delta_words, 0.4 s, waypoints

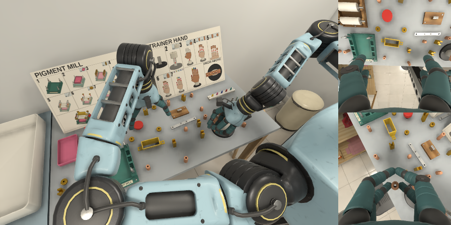R 152 523 341, -52 85 5, 9 0 100, 0, tips 18 -5 130, 19 8 131, -19 16 131, -19 -14 131. L -85 441 335, 0 100 0, 91 0 41, 112, tips 19 66 131, 19 -66 131, -19 -66 131, -19 66 131. Base. Camera 676, -3 79 62, 100 3 0

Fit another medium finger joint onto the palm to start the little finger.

R right 42 up 94 away 39 ccw 12t500503499i500496498m500494498r500506498 L right 0 tipaway 0 B500500500
